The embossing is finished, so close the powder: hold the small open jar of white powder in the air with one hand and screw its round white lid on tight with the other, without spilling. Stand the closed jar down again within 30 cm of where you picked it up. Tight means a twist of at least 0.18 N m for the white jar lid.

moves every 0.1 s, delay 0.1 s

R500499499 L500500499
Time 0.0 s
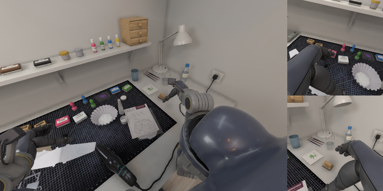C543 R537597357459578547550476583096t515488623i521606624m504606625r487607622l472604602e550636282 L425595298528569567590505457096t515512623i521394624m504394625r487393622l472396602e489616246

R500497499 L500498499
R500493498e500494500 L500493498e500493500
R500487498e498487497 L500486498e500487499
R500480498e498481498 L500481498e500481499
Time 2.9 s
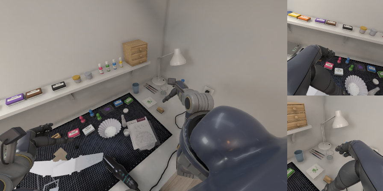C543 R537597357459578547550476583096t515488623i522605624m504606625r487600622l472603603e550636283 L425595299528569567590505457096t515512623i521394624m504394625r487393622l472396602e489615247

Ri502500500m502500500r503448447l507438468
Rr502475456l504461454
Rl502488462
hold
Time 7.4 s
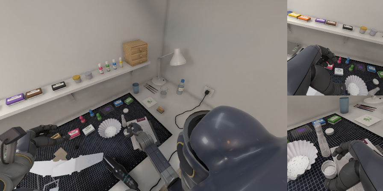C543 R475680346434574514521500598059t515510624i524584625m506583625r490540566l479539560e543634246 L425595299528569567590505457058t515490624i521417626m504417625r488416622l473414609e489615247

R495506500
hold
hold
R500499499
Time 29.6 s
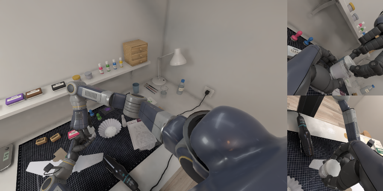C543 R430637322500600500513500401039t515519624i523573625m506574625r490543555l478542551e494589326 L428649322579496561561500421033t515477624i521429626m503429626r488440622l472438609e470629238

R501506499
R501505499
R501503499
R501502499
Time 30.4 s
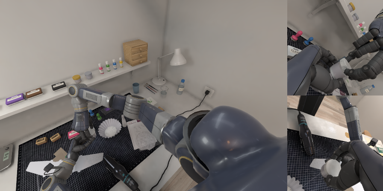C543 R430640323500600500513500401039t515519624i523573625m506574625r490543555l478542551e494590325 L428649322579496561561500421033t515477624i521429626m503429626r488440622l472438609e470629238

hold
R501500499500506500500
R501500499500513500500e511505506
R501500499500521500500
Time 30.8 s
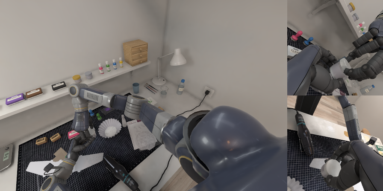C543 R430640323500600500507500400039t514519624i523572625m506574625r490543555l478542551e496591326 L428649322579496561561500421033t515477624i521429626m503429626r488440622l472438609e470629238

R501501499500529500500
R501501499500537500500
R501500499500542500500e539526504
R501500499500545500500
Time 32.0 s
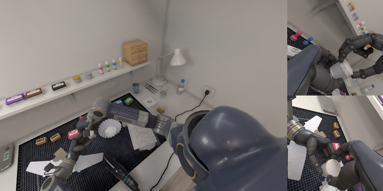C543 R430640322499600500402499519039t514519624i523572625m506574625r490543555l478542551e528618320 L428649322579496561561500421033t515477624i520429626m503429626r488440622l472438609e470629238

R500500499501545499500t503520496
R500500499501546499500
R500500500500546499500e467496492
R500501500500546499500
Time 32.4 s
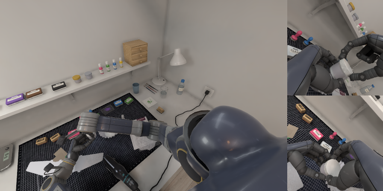C543 R429640322500600500436500577039t514519624i523573625m506574625r490543555l478542551e519621315 L428649322579496561561500421033t515477624i521429626m503429626r488440622l472438609e470629238

R500500500500544500500
R501500499500538500500t502518497i499492499m500490498
R501500499501529499500t502516497i499493499m500491498
R501500499501516499500t501514498i499494499m500492498e486492498
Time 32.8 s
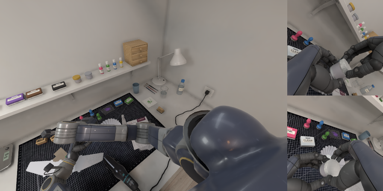C543 R430640323500600500491500600039t515519624i523573625m507574626r490543555l478542551e505618310 L428649322579496561561500421033t514477624i521429626m503429626r488440622l472438609e470629238

R501500499500505500500
hold
Rt502515497i499493499
Rt501512498i500494499m500493498
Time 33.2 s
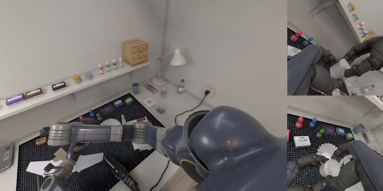C543 R429640322500600500500500600039t515519624i523573625m507574626r490543555l478542551e501616310 L428649322579496561561500421033t514477624i521429626m503429626r488440622l472438609e470629238

Rt500504500i500498500m500498500
Rt500499500i500501500m500501500
Rt500498500i499502500m500502500
Rt500497500i499504500m500503500
Rt500496500i500504500m500504500
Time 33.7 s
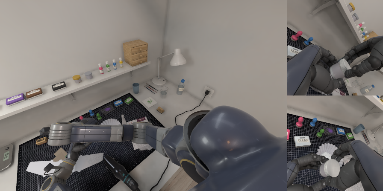C543 R429640322500600500500500600043t515517624i523575625m507576626r490543555l478542551e502616310 L428649322579496561561500421033t514477624i521429626m503429626r488440622l472438609e470629238

R501499500500498500500t500495500i500506500m500506500r500498504l501498504
R501499500500490500500r500499503l500499503
R501499499500480500500t500498500m499502499r500498507l501498506
R501500499500467500500r500499504
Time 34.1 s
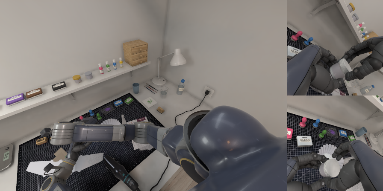C543 R430640323500600500490500599054t514512624i523581625m507582626r490542559l478541554e503617310 L428649322579496561561500421033t515477624i521429626m503429626r488440622l472438609e470629238

R501500499500457500500l501500502
R502499499500454501500r500500502l500500502e538507512
R502499499500453501500r500500502
R501499499500452500500t501501500r500500502l501499503
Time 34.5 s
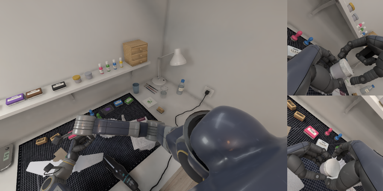C543 R430640322500600500433500574054t514512624i523581625m506581625r490541563l478540557e517620314 L428649322579496561561500421033t515477624i521429626m503429626r488440622l472438609e470629238

R500499500500452500500r500500502l501500501
R500499500499452500500r500500502l501500501
R501500500499452500500e509484519
R501499500500453501500
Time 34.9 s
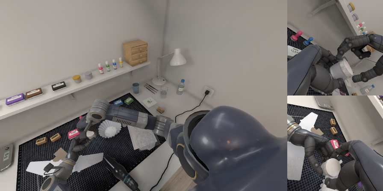C543 R430640322501600500401501511054t515512624i523581625m506581625r490541565l479539559e527619319 L428649322579496561561500421033t515477624i521429626m503429626r488440622l472438609e470629238

R500499500500453501500
R500499499499452500500
R500499499499452500500
R500499499500452500500
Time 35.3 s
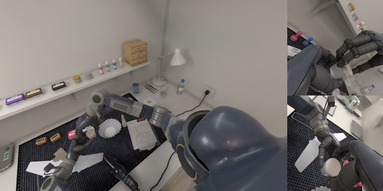C543 R430640323501600500418500443054t515512624i523581625m506581625r490541566l479539559e524610327 L428649322579496561561500421033t515477624i521429626m503429626r488440622l472438609e470629238

R500499498500452500500
R500499498500452500500
R500499499500453501500
R500499499500460501500
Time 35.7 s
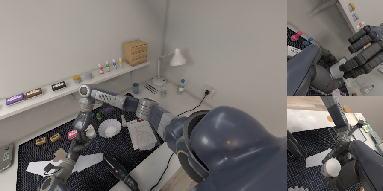C543 R430640322500600500476500403054t515512624i523581625m506581625r490541566l479539559e507598329 L428649322579496561561500421033t515477624i521429626m503429626r488440622l472438609e470629238

R501499499500470500500
R501499499500483500500 Lt506460484i499528491r500501500
hold
hold
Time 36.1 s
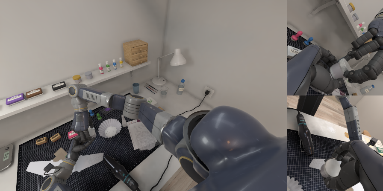C543 R430640322500600499514499401054t515512624i523581625m506581625r490541566l479539559e494590325 L428649322579496561561500421033t516477624i520429626m503429626r488441622l472438609e470629238

hold
Rt500504500i500496500m500496500
Rt500505500i500495500m500495500
Rt500505500
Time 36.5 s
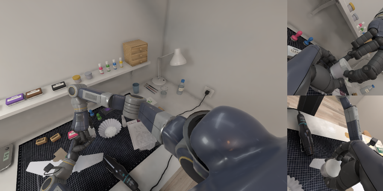C543 R430640322500600499513500401050t515514624i523579625m506579625r490541566l479539559e494590325 L428649322579496561561500421033t517477624i520429626m503430626r488441622l472438609e470629238

Rt500504500i500495500m500495500
Rt500499500i500495500m500495500
hold
Rt500501500i501500500m501500500 Lt503460484
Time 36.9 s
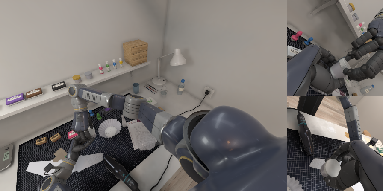C543 R430640322500600500513500401043t515516625i523574625m506574625r490541566l479539559e494590325 L428649322579496561561500421033t517477624i520429626m503430626r488441622l472438609e470629238

Rt501512498i500497499m500498499r500500499l500500499
Rt501521496i499492498m500492497r500500497l500500497
Rt502525494i499488497m499488496
R501499499500502500500r500500497
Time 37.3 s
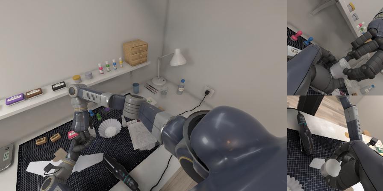C543 R430640323500600500513500401040t515519624i524573625m506573625r490540564l479539558e494590325 L428649322579496561561500421033t516477624i520429626m503430626r488441622l472438609e470629238

R501500499500512500500t502524495i499487498m500488497r500500497l501501498e512504507
R501500499501524500500l501501498
R502500499501535500500r500500497l501501498 Lt502460484
R502500499500544500500l500500498
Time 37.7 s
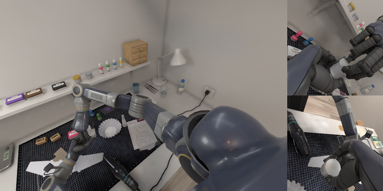C543 R430640322500600501488501401039t515519624i524573625m506573625r490540561l479540555e500592328 L428649322579496561561500421033t516477624i520429626m503430626r488441622l472438609e470629238

R502500500500547500500r500501497l500500498
R501499500500548500500e541527498
R501499499500548500500t503524494i498487497r500501498l500501498
R501500498500548500500
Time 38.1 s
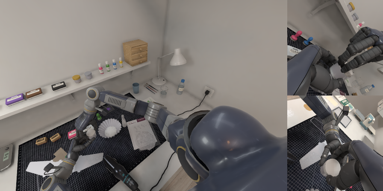C543 R430640323500600500427501432039t514519624i524573625m507573625r490541558l479540553e518605329 L428649322579496561561500421033t515477624i520429626m503429626r488441622l472438609e470629238

R500500499500547500500
R500500499500547500500t504523494r500501499l500501499
R500500499500548500500
R500500499500548500500
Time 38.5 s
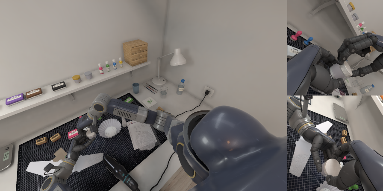C543 R430640323500600500400500497039t515519624i524573625m507573625r490542557l478542551e528615324 L428649322579496561561500421033t514477624i520429626m503429626r488441622l472438609e470629238

R500500499500548500500e488509488
R500500499501548499500
R501500499501548499500
R501500499500547499500
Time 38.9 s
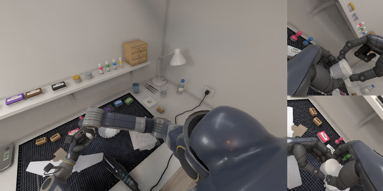C543 R430640323500600500422500563039t516519624i524573625m507573625r490542556l478542551e524620318 L428649322579496561561500421033t514477624i520429626m503429626r488441622l472438609e470629238

R500500499500542499500
R500499499501536499500e469491494
R501499499501529500500
R501499500501523500500
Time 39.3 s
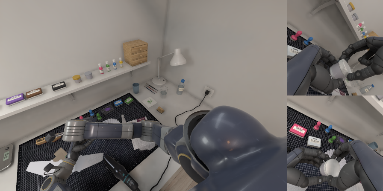C543 R430640322500600500471500596039t512519624i524572625m507573626r490542556l478542551e510619313 L428649322579496561561500421033t513477624i520429626m503429627r488441622l472438609e470629238

R501500500500518499500t508524494m499487495r499501499
R501499500500514499500t510524494i498489497
R501499499500510500500
R502499499500508500500t512524494
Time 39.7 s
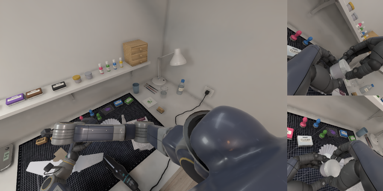C543 R430641323500600500494500600038t511519624i525571625m507573625r490543556l478542551e504617311 L428649322579496561561500421033t513477624i520429627m503429627r488441622l472438609e470629238

R502499500500507500500
R501499500501506500500 Lt507460485i500527491m501517494
R501499499501505500500
R501499499500504500500
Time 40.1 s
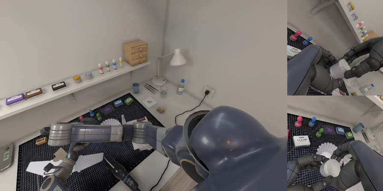C543 R430641323500600500503500600039t512519624i525571625m507573625r490543556l478542551e502616310 L428649322580496560561500420033t514476624i521429627m503429627r488441622l472438609e470629238

Rt512525494m498486495
hold
hold
Lt503479495i500514497m500509497
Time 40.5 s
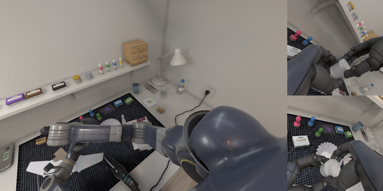C543 R430640322500600500504500600039t513519624i525571625m506573625r490543556l478542551e501616310 L428649322580496560560500420033t514476624i521429627m503428627r488441622l472438609e469629238

Lt500501500i500501500m500501500
Rt513525494i497489497 Lt500502500i500499500m500499500r500498500l500498500
Lt500503500i499498500m500497500r500497500l500497500
Rt503525494i498487497m500490497 Lt500503499i500496499m500496499r500495500l500495500
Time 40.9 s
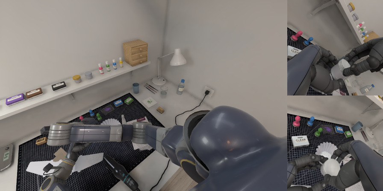C543 R430640323500600500505500600038t523519624i523573625m505570624r490543556l478542551e501616310 L428649321579496561561500421037t514479624i521427627m503427628r488440622l472437609e469629238

Rt497524494m500492498 L501499499t500506500i500494499m500493499r500490500l500489500
Rt494524494 L495500494t501510500i500490499m501490499r500484500l499483501
R501499500t493524494 L487500488t501507500i500493499m501494499l500484500
R505498503500499500500 L479500482500500501500i500497499r500488500
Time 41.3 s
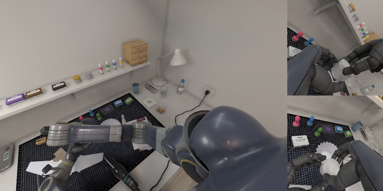C543 R430640322500600500505500600038t523519624i523573625m505570625r490543556l478542551e501616309 L426649320579496561561500421053t515487624i521419626m503418627r488427622l471423610e469629238

R511498507500497500500 L473498478499501502500m500501499l501496499
R520502512500494500500 L471494476497500504500i500501500
R528507517500492500500e534513508 L472488476495500506500
R535515520500490500500t498524494m501490496e544517504 L474481477493500509500t500499500
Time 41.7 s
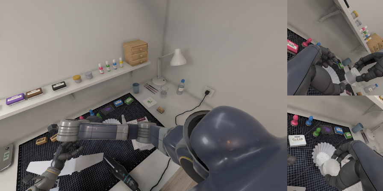C543 R436641327500600500499500600038t519519624i523573625m505571625r490543556l478542551e507618311 L414648311579502561561500421055t515489624i521418625m504418625r488419622l472416609e463631238

R539521521500490500500e551521496 L475478479492500511500
R540524520500490500500e553521486 L480479483492500511500
R539525519500489500500e551520478 L484482486493500509500
R539526519501489500500e547519470 L488486490495500507500
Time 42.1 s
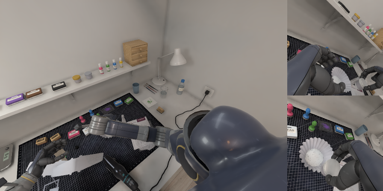C543 R452651336500600499483501599039t517519624i523573625m506572625r490543556l478542551e527627309 L404640303577521560561500421054t515488624i521419625m504419625r488418622l472416609e456631239

R539528519501490500500e541518463 L492491493497500504500
R536531518500491500500 L496495496498500502500
R531534516500491500500t499523495m500488497
R521534510501493500500
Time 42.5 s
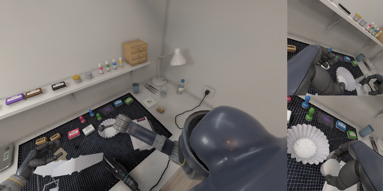C543 R468663344500600499468500595039t516519624i523573625m506572625r490543556l478542551e545634293 L400637300576528559561500421054t515488624i521419625m504419625r488418622l472416609e453630240

R511533504501495500500
R504528501500497500500
R501522500500498500500t502525494i499489498m500489496
R501514500e501500498
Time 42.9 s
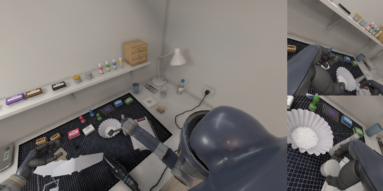C543 R472677346500600500462500592039t514518624i523572625m506572625r490543556l478542551e547638278 L400637300576528559561500421054t515488624i521419625m504419625r488418622l472416609e453630240

R501508499e501499501
R502505499
R501503499
R501502499
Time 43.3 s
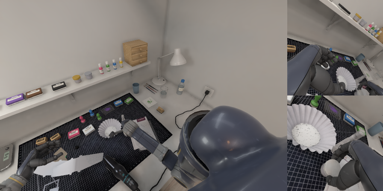C543 R472681346500600500461500592039t514518624i523572625m506572625r490543556l478542551e546638276 L400637300576528559561500421054t515488624i521419625m504419625r488418622l472416609e453630240

hold
hold
hold
hold
L501499500
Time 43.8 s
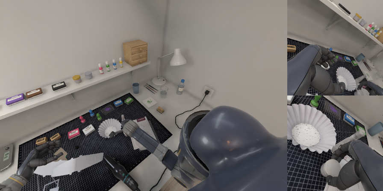C543 R472681347500600500461500592039t514518624i523572625m506572625r490543556l478542551e546638276 L400637300576528559561500421054t515488624i521419625m504419625r488418622l472416609e453630240

Rt504525494
L501499500
hold
hold
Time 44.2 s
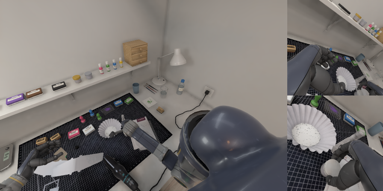C543 R472681347500600500461500592039t515518624i523572625m506572625r490543556l478542551e546638277 L400637301576528559561500421054t515488624i521419625m504419625r488418622l472416609e453630240

R501500499
hold
hold
hold
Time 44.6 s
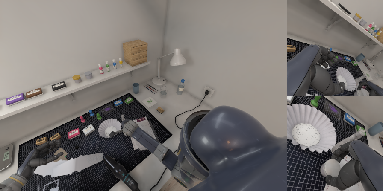C543 R472681347500600500461500592039t515518624i523572625m506572625r490543556l478542551e546638276 L400637301576528559561500421054t515488624i521419625m504419625r488418622l472416609e453630240

R501499499
hold
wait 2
Rt501523495m500490497
R500501499t501511498i499495499m500495499
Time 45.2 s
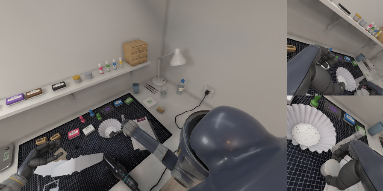C543 R472681346500600500461500592039t516518624i523572625m506572625r490543556l478542551e546638276 L400637301576528559561500421054t515488624i521419625m504419625r488418622l472416609e453630240

R500502499t500499500i500501500m500501500
Rt500498500i500502500m500502500
Rt500497500i500503500m500503500
Rt500497500i500503500m500503500
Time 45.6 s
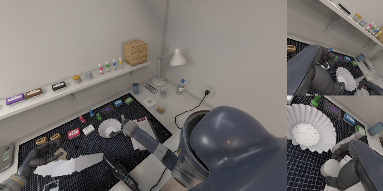C543 R472681347500600500461500592043t516516624i523574625m506574625r490543556l478542551e546638276 L400637301576528559561500421054t515488624i521419625m504419625r488418622l472416609e453630240

R501499499t500493500i500508500m500508500r500498502l500499502
R501491499t500494500m500508500r500499504l500499503
R501482499t500496500i500506500r501497505l501498506
R500472499t500499500r500499506l501499503
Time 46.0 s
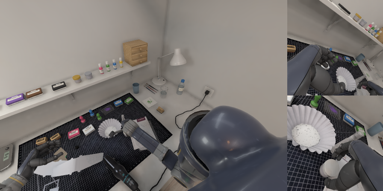C543 R472679346500600500461500592057t515510624i523582625m506582625r490541558l478541553e546638276 L400637301576528559561500421054t515488624i521419625m504419625r488418622l472416609e453630240

R501464500r500500504l501498504
R505457502499498502500r500500504l501499503e508495525
R509454505498497505500r500500502e510494524
R514458510496495508500r500500502l500500502e512494517
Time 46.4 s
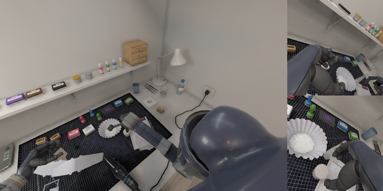C543 R473662347497600499460500591059t515509624i523583625m506583625r490540564l479539558e549636284 L401637301576528559561500421054t515488624i521419625m504419625r488418622l472416609e453630240

R519464513494492511500e514493512
R521471514493491513500r500500501
R521476515493491513500
R520479515492491513500
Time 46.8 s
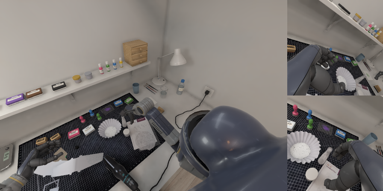C543 R480648353482598489450500586059t515509624i523583625m506583625r490540566l478539560e554634289 L400637301576528559561500421054t515488624i521419625m504419625r488418622l472416609e453630240

R519481514492492512500
R516484511493493510500
R511487508494495507500
R506493503497497504500
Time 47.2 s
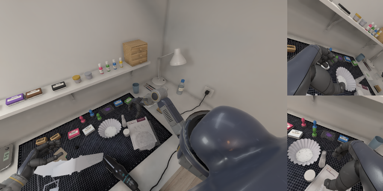C543 R487640358468592476440500580059t515510624i523583625m506583625r490540566l478539560e561630294 L400637301576528559561500421054t515488624i521419625m504419625r488418622l472416609e453630240

hold
R500499498
R499499499
hold
